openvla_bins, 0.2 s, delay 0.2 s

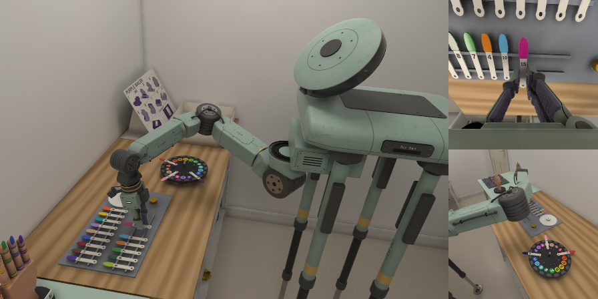R -286 250 1128, 7 87 49, 11 -49 86, 11. Base. Camera 853, 7 -86 -50

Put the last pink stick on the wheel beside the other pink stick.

140 99 162 131 85 106 19 128 128 128
